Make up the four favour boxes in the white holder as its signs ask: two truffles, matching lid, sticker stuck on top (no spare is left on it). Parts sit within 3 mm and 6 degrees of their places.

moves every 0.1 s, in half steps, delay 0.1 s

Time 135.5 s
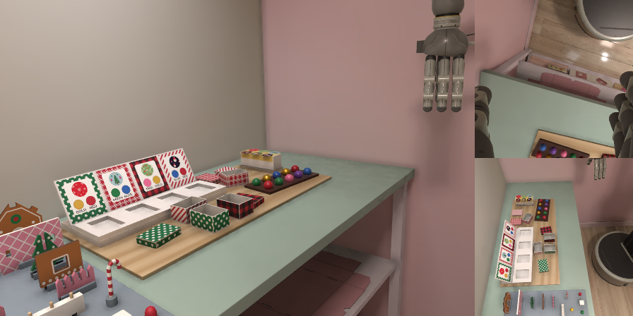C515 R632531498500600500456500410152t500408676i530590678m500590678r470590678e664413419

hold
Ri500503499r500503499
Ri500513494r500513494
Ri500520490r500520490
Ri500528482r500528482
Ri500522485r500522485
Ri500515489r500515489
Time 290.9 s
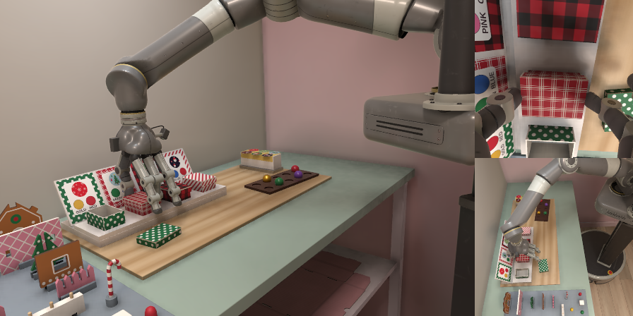C515 R437577469498600500576501435077t500448676i530597675m500548678r470600674e527464474

R500468500t500496500m500503500
R500460500t500495500i500505498m500505500r500504498
R503474500t500497500i500515492r500513492
Ri500516490r500513491
R500500500i500516489r500510493
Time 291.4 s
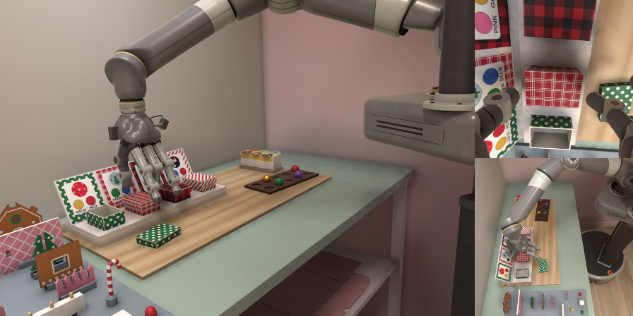C515 R437570470498600500576502435087t500443676i530603672m500553678r470607671e529460473

Ri500514490r500505496
R503496500t500504500i500512491m500495500r500512490
R516488511499504498500t500512500m500488501
R532480526499510498500m500488500r500509492
R558482544496518498500t500512500m500488500
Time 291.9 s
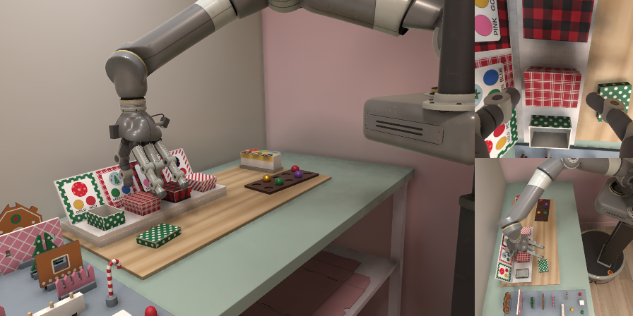C515 R439569470498600500576501435080t500446676i530625657m500550678r470619662e530459474

R576488558496522498500t500512500m500488500
R584494565496524498500t500512500m500488500
R585500563495526496500t500512500m500488500e563468550
R586504565493526498500t500512500m500488500
R586504565493526498500t500502500m500499500
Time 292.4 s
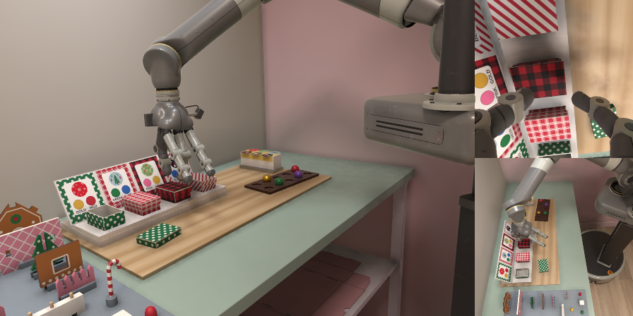C515 R458566485499600497560498420045t500463676i530625657m500532678r470621660e545448486

R586504565495526496500t500505499i500498502m500494499r500502498
R585506563495526496500t500504500i500499500m500497500r500504496
R585506563494526499500t500505500r500504496
R585504563494526499500t500505500i500501499
R588504564494526499500t500503499m500496499r500504497
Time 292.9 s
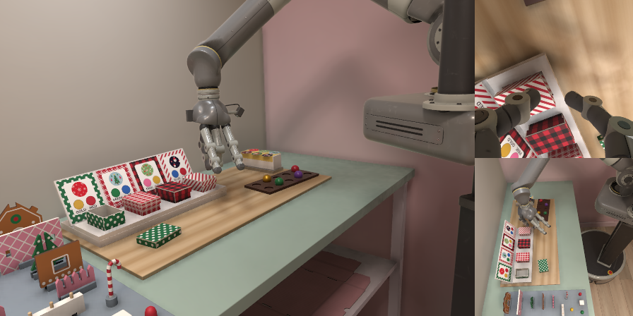C515 R482568503499600492538493408029t500472676i530621660m500524678r470620661e562441496

R585506563494526499500t500502500m500499500r500505496
R585506563494526499500i500505496
R585506563494526499500
R584508565494526499500i500502498
R579514558494524502500
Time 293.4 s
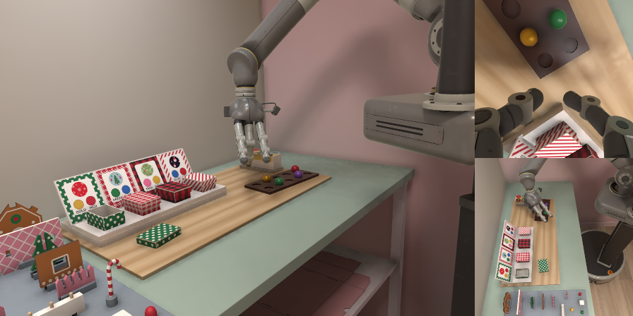C515 R506569521496599487514488402025t500474676i530624658m500522678r470624658e580437503

R556530541496518501500
R528540521497512500500
R508528507
hold
hold
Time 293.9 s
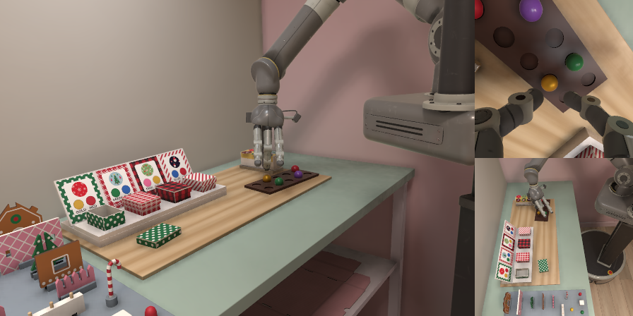C515 R519576530493598484499484401024t500475676i530624657m500522678r470623658e588441508

hold
R500512500
R500524500
R500528500501502502500
R499526498
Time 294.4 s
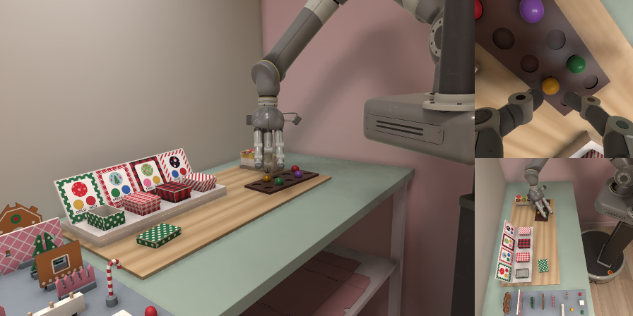C515 R519579530494599484499484401024t500475676i530624657m500522678r470623658e587443509

R499520498
R500516500
hold
hold
R500500500
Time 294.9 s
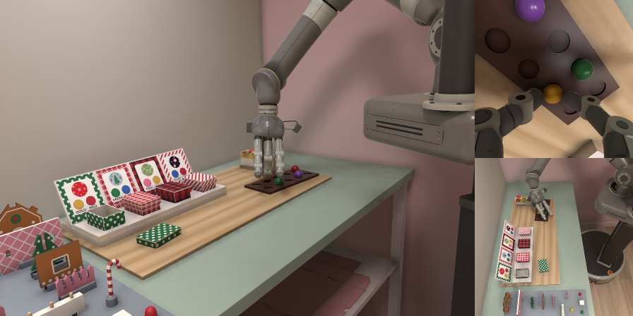C515 R519584530493599485499485401024t500475676i530624657m500522678r470623658e586445510

hold
Rt500504500m500496500
Rt500505500m500495500
Rt500505500
Rt500505500m500499500
Rt500502499i500499501m500496498r500500499
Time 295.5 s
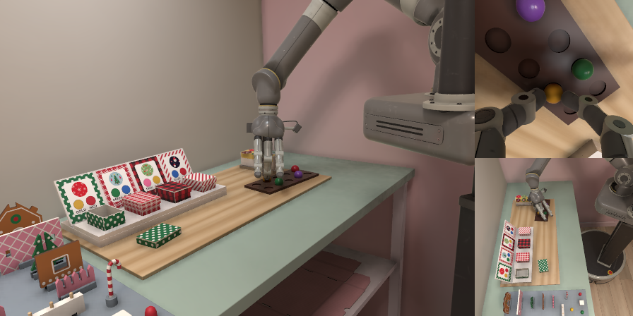C515 R519584530493599485499485401018t500478676i530624657m500519678r470623658e586445510

Rt500502499i500494505m500494498r500497502
Rt500503499i500493506m500492498r500496504
Ri500492506m500494499r500497502
Ri500492506r500499501
Ri500493505r500498501
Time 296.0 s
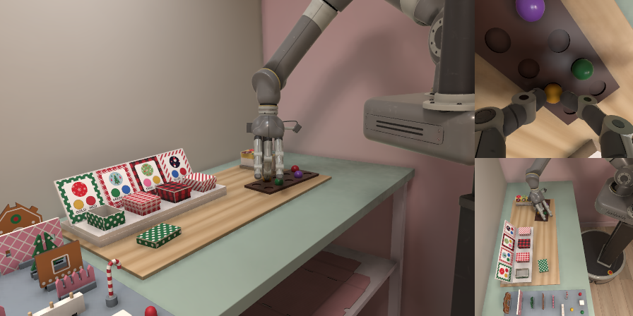C515 R519584530493599485499485401016t500478676i530617664m500518678r470617664e586445510

Ri500493505m500495498r500496503
R500496500r500497502
R494478495500498500500r500496503
R485458486500496500500
R463450468500494500500
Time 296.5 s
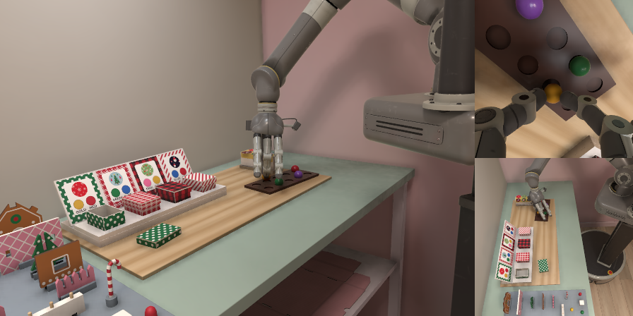C515 R518581529493599485500485401016t500478676i530609669m500518678r470613667e586444510

R440452450497490500500
R427462440497488500500
R422470436500488500500
R421478435500488500500
R420484433497488500500
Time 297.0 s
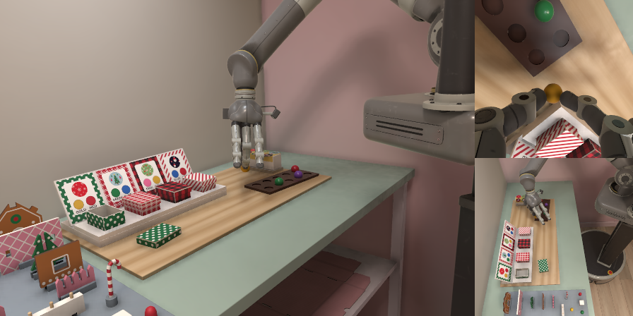C515 R500570515494598484509484402016t500478676i530609669m500518678r470611668e578439503

R420488433497488500500
R420488433498488501500
R421488432500488500500
R421488435500488500500
R421486435498488501500
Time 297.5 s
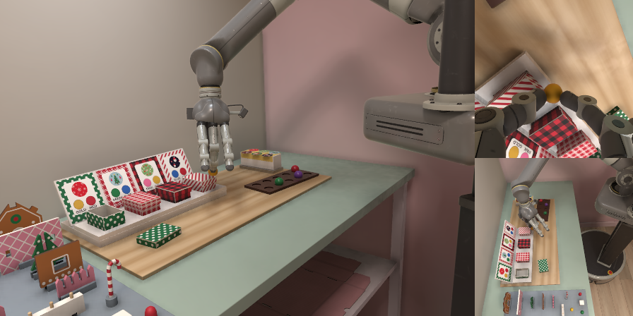C515 R478566496497598482521483404016t500478676i530609669m500518678r470611668e562443497

R422488433498488501500
R420486433498488501500
R420488433500488500500
R420488433500490500500
R421488432498490501500
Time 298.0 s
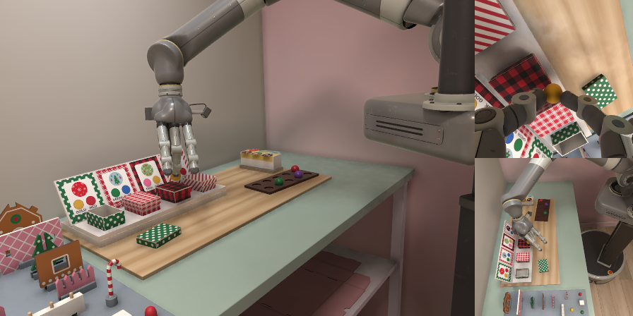C515 R458563479499598480531482407016t500478676i530609669m500518678r470611668e546450488

R421486435498488501500
R421488435498488501500
R420492433500488500500
R421498435500488500500
R432522443498490501500
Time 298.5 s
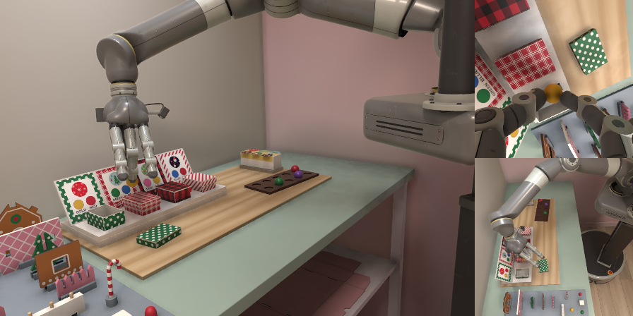C515 R433560459503598479542480411016t500478676i530609669m500518678r470611668e528463473

R446546455500490503500
R465556474501492502500
R483554488501496502500t500505498i500499500m500496499
R496536498
R500512503
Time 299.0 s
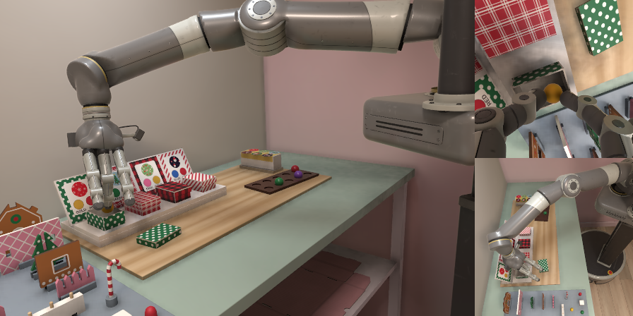C515 R423571450504598479548480415016t500478676i530608669m500518678r470611668e517483458

hold
hold
R500508503
R498516504
R497516502
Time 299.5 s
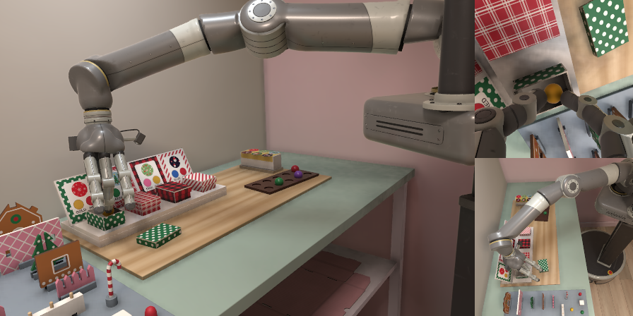C515 R423574450504598479548480415016t500479676i530608669m500518678r470611668e517484459

R498510501
hold
hold
R500500500
hold
R500500500500498500500t500503499m500496499
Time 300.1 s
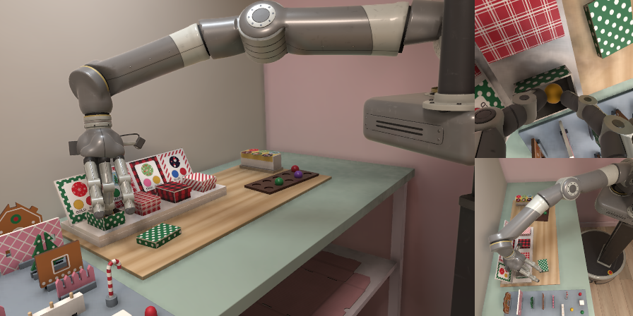C515 R422576450504598479548480415016t500479676i530608669m500518678r470611668e516487458

Rt500501500m500499500
Rt500499500m500501500
Rt500498500m500502500
hold
Rt500499500i500503498r500502498
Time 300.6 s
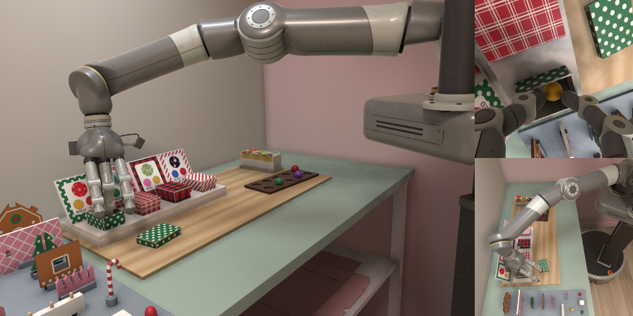C515 R422576450504598479549480415018t500478676i530608669m500520679r470611668e516487458

R502498499i500510494r500508494
R503486500i500512492r500511492
R500472500i500511492r500510492
R492458496i500506495
R487456492i500505496r500504497
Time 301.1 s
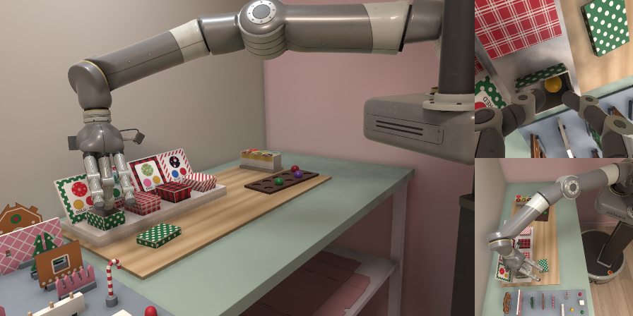C515 R422572450504598479549480415020t500477676i530620662m500521679r470621661e516485458

R491472494i500504497
R499492498
Ri500502498
hold
R500498497503498500500t500496500m500503500
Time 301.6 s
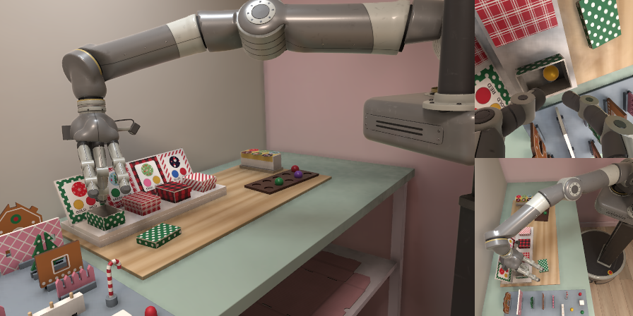C515 R421567449504598479549480415020t500477676i530624658m500521679r470624657e515485455

R507500492506486501500t500488500m500512500
R516500488510474500500t500488500
R519506486514468502500
R516510485515466504500
R512516489512470503500
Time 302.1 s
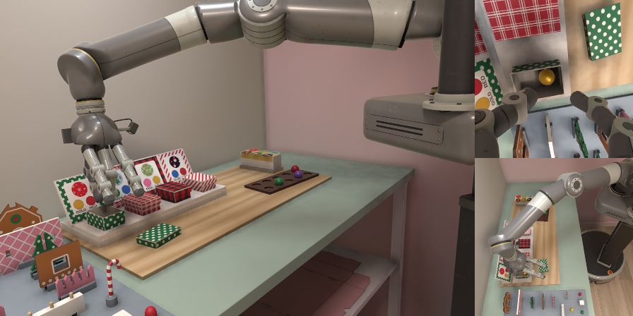C515 R424568447506599489565488425043t500466676i530624657m500532679r470624657e516479455

R508520494510476503500
R505516496506486501500
hold
hold
hold
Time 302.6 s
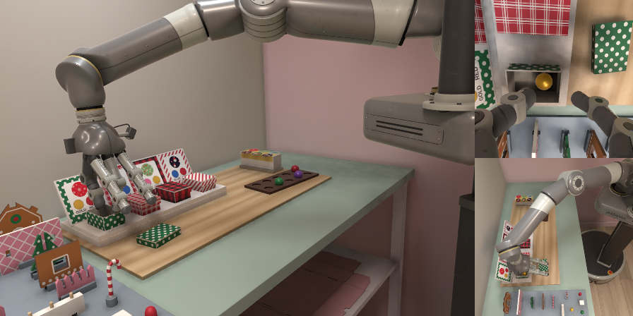C515 R425572446505600496576493435044t500465676i530624657m500533679r470624657e516476453

R501502502
R502506499
R502510499
R502510499
R502510499
R503510500
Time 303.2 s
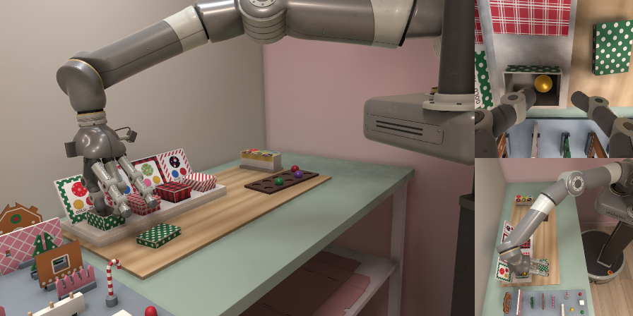C515 R425574445506600496576493435044t500465676i530624657m500533679r470624657e516477454

R503512500
R502512499
R502510499
R502510499
R500510500
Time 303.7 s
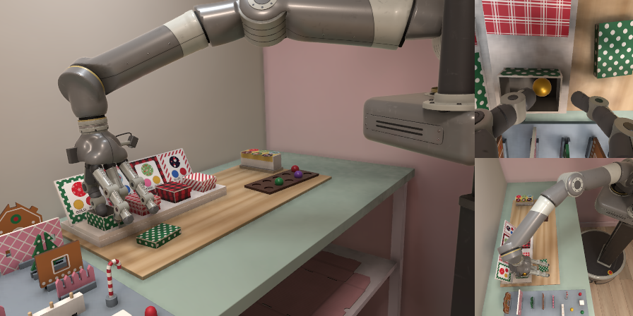C515 R426577445506600496576493435044t500465676i530624657m500533679r470624657e516478454

R500510500
R500508500
R502504499
R504502499
R506500498
